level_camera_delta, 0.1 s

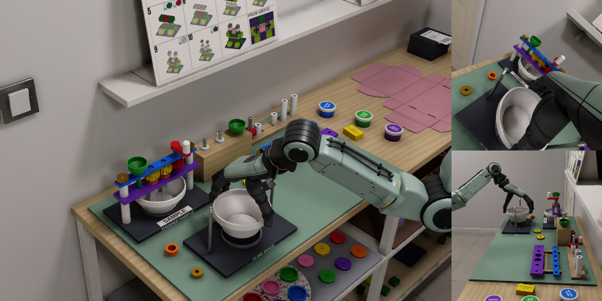R 58 892 1046, 0 100 0, -80 0 59, 115, tips 19 -18 144, 27 132 146, 5 131 148, -16 126 146. Base. Camera 1000, 1 57 82, 100 -3 0

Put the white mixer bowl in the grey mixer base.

R501509501501500499500t499508501i500490504m500494501r500497500
